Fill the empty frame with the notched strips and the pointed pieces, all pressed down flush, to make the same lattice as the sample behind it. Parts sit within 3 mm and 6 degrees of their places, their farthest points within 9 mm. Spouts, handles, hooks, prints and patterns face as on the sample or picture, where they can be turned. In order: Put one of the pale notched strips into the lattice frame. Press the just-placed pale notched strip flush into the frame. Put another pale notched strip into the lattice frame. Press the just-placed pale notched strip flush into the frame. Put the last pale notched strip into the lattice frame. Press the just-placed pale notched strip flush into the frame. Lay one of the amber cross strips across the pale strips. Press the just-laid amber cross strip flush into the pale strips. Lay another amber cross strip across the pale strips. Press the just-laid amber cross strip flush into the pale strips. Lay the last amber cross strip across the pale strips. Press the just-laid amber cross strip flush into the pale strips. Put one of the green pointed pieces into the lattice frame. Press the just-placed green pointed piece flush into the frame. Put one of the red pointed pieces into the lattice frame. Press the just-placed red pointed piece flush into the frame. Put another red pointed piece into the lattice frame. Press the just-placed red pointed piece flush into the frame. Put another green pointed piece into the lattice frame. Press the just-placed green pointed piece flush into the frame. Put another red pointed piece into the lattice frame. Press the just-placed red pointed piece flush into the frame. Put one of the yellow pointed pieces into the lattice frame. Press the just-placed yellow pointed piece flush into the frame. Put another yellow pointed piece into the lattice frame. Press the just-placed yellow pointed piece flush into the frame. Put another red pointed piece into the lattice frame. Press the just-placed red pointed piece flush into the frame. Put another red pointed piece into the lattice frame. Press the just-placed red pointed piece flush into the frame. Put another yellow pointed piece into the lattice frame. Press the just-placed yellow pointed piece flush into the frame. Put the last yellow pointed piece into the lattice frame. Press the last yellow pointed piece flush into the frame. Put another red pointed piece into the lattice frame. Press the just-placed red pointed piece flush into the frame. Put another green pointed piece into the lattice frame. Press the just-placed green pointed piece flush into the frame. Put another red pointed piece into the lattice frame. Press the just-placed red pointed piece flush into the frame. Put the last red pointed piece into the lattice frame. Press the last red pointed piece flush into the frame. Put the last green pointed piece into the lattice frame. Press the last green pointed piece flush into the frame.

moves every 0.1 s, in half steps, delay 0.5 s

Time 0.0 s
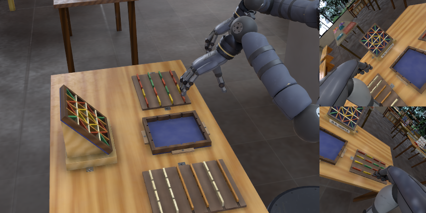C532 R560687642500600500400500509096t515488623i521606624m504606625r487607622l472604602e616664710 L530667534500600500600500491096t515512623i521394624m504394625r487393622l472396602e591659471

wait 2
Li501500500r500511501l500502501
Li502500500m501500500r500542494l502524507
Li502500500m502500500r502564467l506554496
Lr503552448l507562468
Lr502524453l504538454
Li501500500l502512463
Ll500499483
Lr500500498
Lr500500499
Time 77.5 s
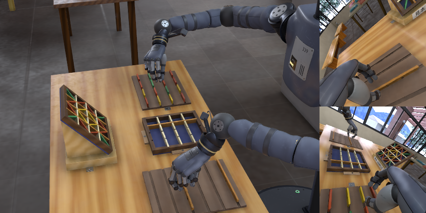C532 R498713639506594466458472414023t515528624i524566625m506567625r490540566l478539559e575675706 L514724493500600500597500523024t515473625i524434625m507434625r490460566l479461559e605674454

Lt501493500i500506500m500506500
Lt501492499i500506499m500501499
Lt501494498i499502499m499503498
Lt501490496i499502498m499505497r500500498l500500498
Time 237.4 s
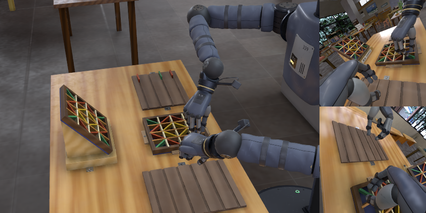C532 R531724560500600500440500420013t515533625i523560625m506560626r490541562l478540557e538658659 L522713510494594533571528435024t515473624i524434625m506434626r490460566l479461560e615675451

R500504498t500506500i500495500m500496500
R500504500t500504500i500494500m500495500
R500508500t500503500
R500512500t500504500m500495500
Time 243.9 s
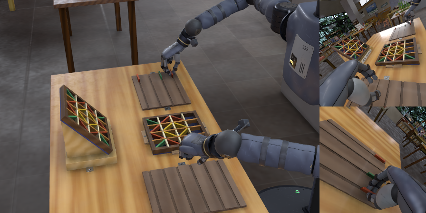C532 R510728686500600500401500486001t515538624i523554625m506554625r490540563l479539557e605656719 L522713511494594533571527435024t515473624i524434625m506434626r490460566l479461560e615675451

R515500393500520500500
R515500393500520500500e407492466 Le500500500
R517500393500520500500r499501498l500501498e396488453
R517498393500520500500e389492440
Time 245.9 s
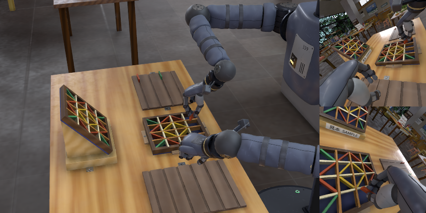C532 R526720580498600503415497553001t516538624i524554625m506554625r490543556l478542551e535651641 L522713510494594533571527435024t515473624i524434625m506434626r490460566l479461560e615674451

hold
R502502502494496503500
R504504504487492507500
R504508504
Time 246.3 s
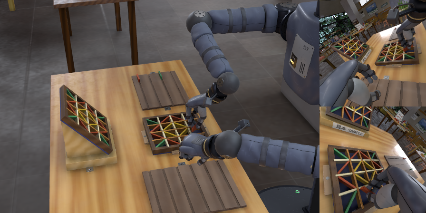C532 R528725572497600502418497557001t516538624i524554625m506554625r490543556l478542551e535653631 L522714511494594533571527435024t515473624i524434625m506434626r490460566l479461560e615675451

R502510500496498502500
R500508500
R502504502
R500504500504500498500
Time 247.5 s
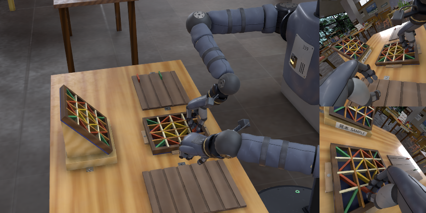C532 R528728572497600500416497554001t516538624i524554625m506553625r490543556l478542551e535655632 L522713510494594533571527435024t515473624i524434625m506434626r490460566l479461560e615675451

Rt500498500i500501500m500501500
R500496500t500497500i500503500m500503500
R500494500t500497500i500504500m500504500
R500488500500502500500t500497500m500503500
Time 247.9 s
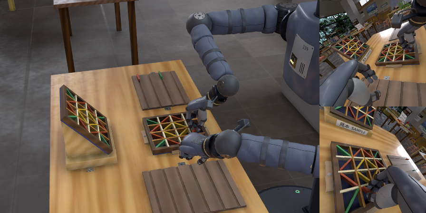C532 R528728572498600502416497554001t516538624i524554625m506554625r490543556l478542551e535655631 L522713510494594533571527435024t515473624i524434625m506434626r490460566l479461560e615675451

R502482502498508498500t500499500i500503500m500504500r500499502l500499501
R502480504496514498500r500498506l501498505
R500486502498510498500i499502500r500498504l500499504
Rr500497504l500499503
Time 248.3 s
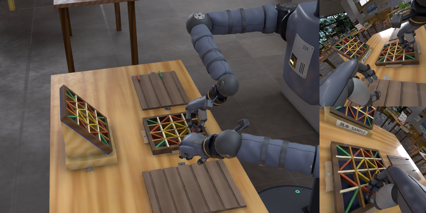C532 R528728572498600502416498554006t515535624i524556625m506556626r490543556l478542551e535655632 L522713510494594533571527435024t515473624i524434625m506434626r490460566l479461560e615675451

R500500500r500498504l500500502
hold
Rt500503500i500496500m500495500r500501504l501499504
R500502500498500500500t500504500i500495500m500494500
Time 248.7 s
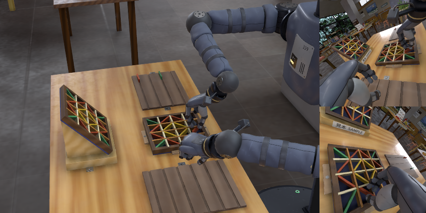C532 R528725572499600500419499559011t515533624i524559625m506560626r490542558l478541552e535654632 L522713510494594533571528435024t515473624i524434625m506434626r490460566l479461560e615675451

R500504500i500495500m500494500
R500504500t500504501i500494500m500494500
R500506502i500494500m500495500
R500510500t500504500
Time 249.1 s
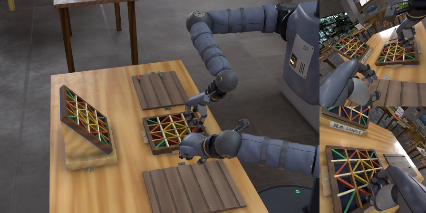C532 R528724572500600500420500560012t515533624i523561625m506561626r490539563l478540556e535654632 L522713510494594533571528435024t515473624i524434625m506434626r490460566l479461560e615675451

R500514500t500504499i500497499m500497499
R502518500t500508497i499496498m499495497r500500499l500501499
R502520498r500500498l500501498e501506494
R502518498t500508498i499496499m499495498r500500497
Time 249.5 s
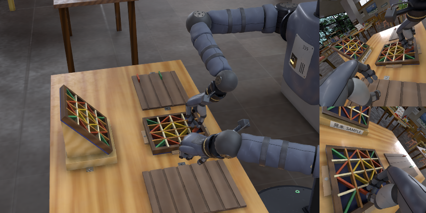C532 R528725572500600499420500560001t515538625i524554626m507553626r490540566l479539559e535654633 L522713510494594533571527435024t515473624i524434625m506434626r490460566l479461560e615675451

R502516500
Rl501500499
hold
hold
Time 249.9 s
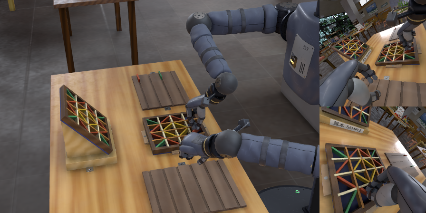C532 R528727573500600500420500560000t515540625i524551625m507551626r490540566l479539559e535656633 L522713511494594533571527435024t515473624i524434625m506434626r490460566l479461560e615675451

R502508500t501505498i499499499m500497499
R502498500500500500500t501498499i501506501m501505500r500500501l500500501
R500486502t500489500i500511500m500510500r500500502l500500502
R497472506500498500500t500486500i502514500m500510499
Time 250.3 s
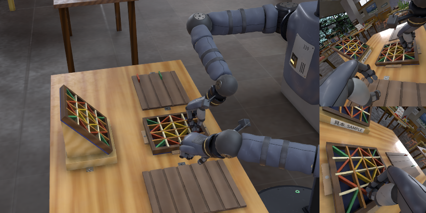C532 R528728572499600499420500560000t515541625i524550625m506551625r490540563l479540557e535656632 L522713511494594533571528435024t515473624i524434625m506434626r490460566l479461560e615675451

R485464529498492500500i500512499m500512500r500500502
R473464554498486500500i500507500l500499501e502462568
R461478575500482500500i499503500e506466591 Le500500500
R456492587500482500500e513480604
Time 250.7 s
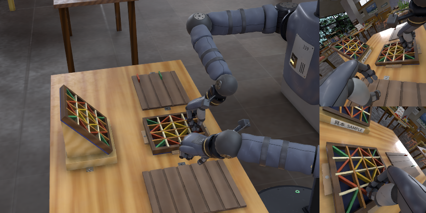C532 R528728572499600500420500560000t515541624i524553626m506553625r490540563l479540557e535655632 L522713510494594533571527435024t515473624i524434625m506434626r490460566l479461560e615675451

R454500590500482500500e521484608
R454500590500482500500e529488605
R454498590500482500500e537488604
R456500591502482500500e542494596
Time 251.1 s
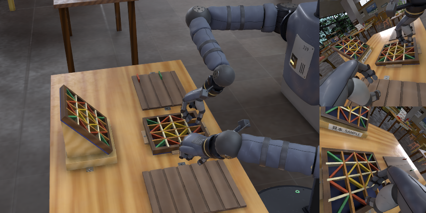C532 R525722578499600499417500555022t515528624i524566625m506565625r490540565l479539559e535650641 L522713510494594533571528435024t515473624i524434625m506434626r490460566l479461560e615676451

R454500590502482502500e548498594
R454500590500482502500e553500587
R454500590500482500500e555502579
R454498588500482500500e554504567
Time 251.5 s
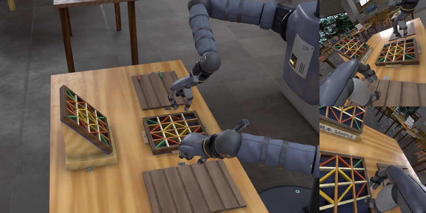C532 R515720598500600499410500543024t515527624i524566625m506566625r490540566l479539559e539646664 L522713511494594533571528435024t515473624i524434625m506434626r490460566l479461560e615675451

R454500588500482500500e553504559
R454498590500482500500
R454500590500482500500
R454500590500482502500
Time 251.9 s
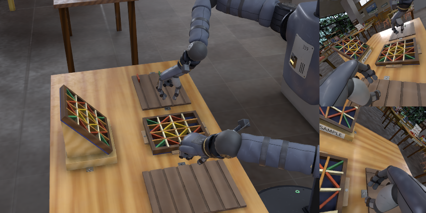C532 R503720621500600499404500528024t515527624i524566625m506567625r490540566l479539559e553646689 L522713510494594533571528435024t515473624i524434625m506434626r490460566l479461560e615675451

R454498590502480502500
R454498588502480500500e528500521
R454498588500482500500e517496512
R454500588500482500500
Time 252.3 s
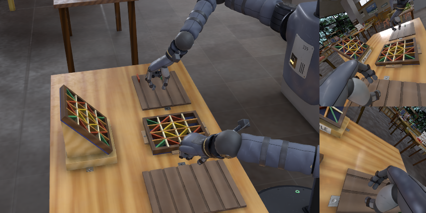C532 R494720638500600499401500516024t515527624i524566625m506567625r490540566l479539559e562646699 L522713510494594533571528435024t515473624i524434625m506434626r490460566l479461560e615675451

R457504585500482500500
R461510575502484500500
R476520546502490502500
R490526519
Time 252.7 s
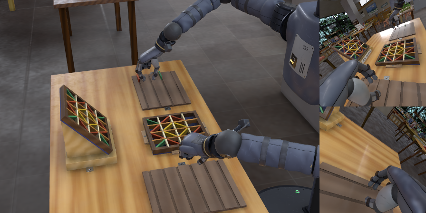C532 R484720658500600499400500501024t515527624i524566625m506567625r490540566l479539559e570648705 L522713511494594533571528435024t515473624i524434625m506434626r490460566l479461560e615675451

R500518504500498500500
hold
hold
R498514498502500500500t500504500i500496500m500496500
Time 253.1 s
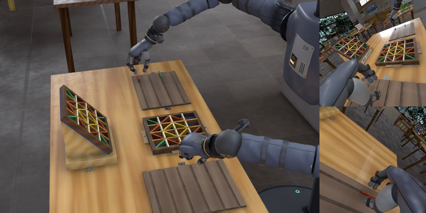C532 R474722678500600499401500488024t515527624i524566625m506567625r490540566l479539559e570650705 L522713511494594533571527435024t515473624i524434625m506434626r490460566l479461560e615675451

R496526496t500505500m500495500
R498528496i500495500
R500522498t500504500i500495500m500495500
R502512500t500504500i500495500m500495500
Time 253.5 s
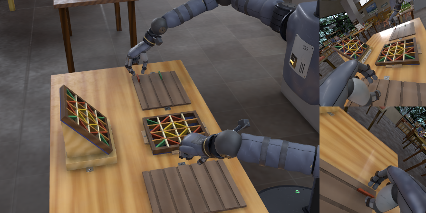C532 R473725679500600499401500486024t515527624i524566625m506567625r490540566l479539559e570651705 L522713510494594533571527435024t515473624i524434625m506434626r490460566l479461560e615675451

Rt500504500i500495500m500495500
Rt500504500i500495500m500495500
Rt500504500i500495500m500495500
Rt500505500i500495500m500495500
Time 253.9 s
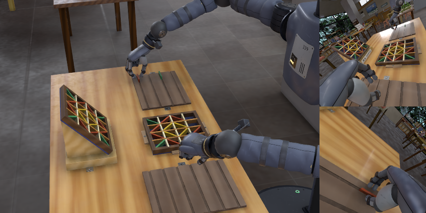C532 R473729678500600500401500486016t515531624i524562625m506562625r490540566l479539559e568652704 L522713510494594533571527435024t515473624i524434625m506434626r490460566l479461560e615675451

Rt500502500m500499500
Rt500507497i499497498m500497498
Rt501514495i498495497m499494496r500500497l501501498
R500500500t502518493i498493497m499492496
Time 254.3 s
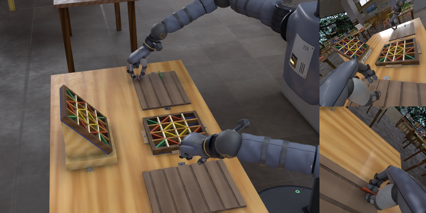C532 R473731678500600500401500486007t515535624i524557626m506556625r490540566l479539559e568652704 L522713510494594533571528435024t515473624i524434625m506434626r490460566l479461560e615675451

R500486500i498493497r500500497l501500497
R502468498500498502500i498492497m499492496r500500497l501500497
R512452479500492502500r500500497e515480509
R524448456500486500500r500500497l500500498
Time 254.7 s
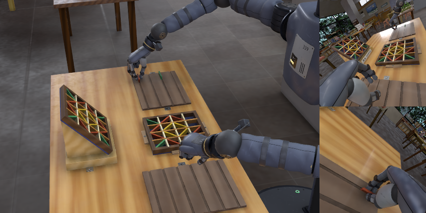C532 R473731678500600500401500486003t515536625i524553626m507554626r490540566l479539559e568652704 L522713510494594533571528435024t515473624i524434625m506434626r490460566l479461560e615675451

R538466433500482500500r500500497l500500498
R547488418500478500500
R552498412500478500500r500501497l500501498
R552500410500478500500
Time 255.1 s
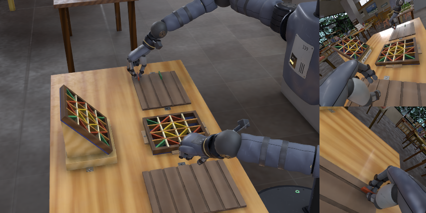C532 R473728678500600500401500486001t515538624i523554625m506554625r490540562l479539556e569652705 L522713511494594533571527435024t515473624i524434625m506434626r490460566l479461560e615675451

R552500410500478500500e494490495
R550500410498478500500t501515495r499501499l500501499
R550500410498478500500
R552502410500478500500
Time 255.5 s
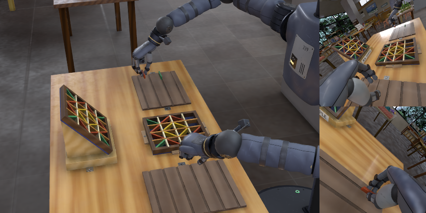C532 R481720665499600500404499473001t515538624i523554625m505554625r491540559l479539554e572649707 L522713510494594533571527435024t515473624i524434625m506434626r490460566l479461560e615675451

R552500410500478500500r500502499l500501499
R552500410498478500500
R550500410498478500500e466490471
R550500410500476500500
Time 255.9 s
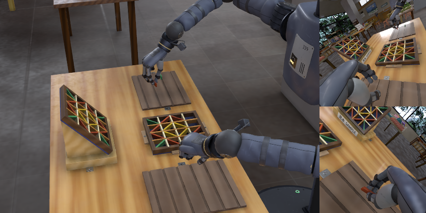C532 R493720642498600500411498455001t515538624i523554625m505554625r490541557l479541552e571648706 L522713510494594533571527435024t515473624i524434625m506434626r490460566l479461560e615675451

R550498410500476500500
R552500412498478500500
R552500412498480500500
R550500412500478500500e453496444
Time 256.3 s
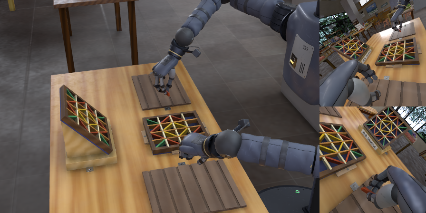C532 R505720622498600499420498441001t515538624i523554625m505554625r490543556l478542551e565647701 L522713511494594533571527435024t515473624i524434625m506434626r490460566l479461560e615675451

R547504416500478500500e455496442
R543512425498482500500e462506449
R528524454498490500500
R512528483
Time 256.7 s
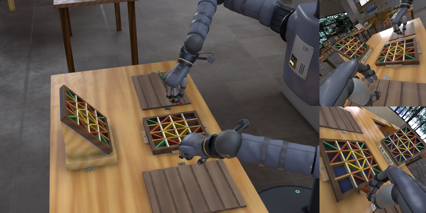C532 R515720605498600499430498429001t515538624i523554625m505554625r490543556l478542551e558646695 L522713510494594533571527435024t515473624i524434625m506434626r490460566l479461560e615676451

R502518498500498500500
R500506500
hold
hold
